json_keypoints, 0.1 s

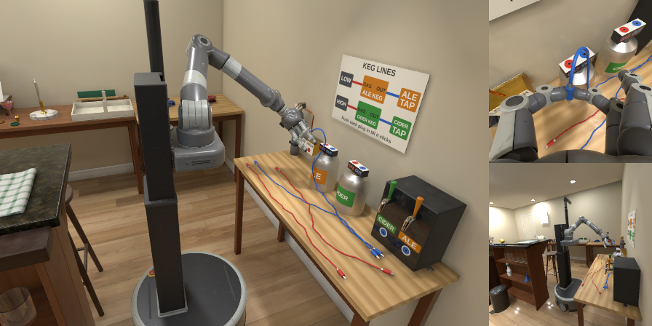R 650 130 1036, 70 -31 -64, -49 -87 -11, 7, tips 0 -17 157, 30 94 177, 0 13 160, -30 93 177. Base. Camera -102 -1112 1610, 28 84 -47, 95 -30 4
{"arm": {"points": [566.3, 167.6, 1112.6, 656.9, 142.0, 1037.0, 643.7, 118.5, 1034.0], "thumb": [0.0, -17.4, 157.1], "index": [30.3, 93.8, 176.7], "middle": [0.0, 13.1, 159.9], "ring": [-30.3, 93.4, 176.7]}, "base": [0.0, 0.0, 0.000]}

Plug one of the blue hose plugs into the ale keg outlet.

{"arm": {"points": [567.6, 162.2, 1115.9, 658.6, 135.6, 1041.7, 649.4, 118.0, 1039.4], "thumb": [0.0, -4.4, 150.1], "index": [30.3, 89.8, 178.7], "middle": [0.0, -8.9, 146.9], "ring": [-30.3, 89.4, 177.7]}}
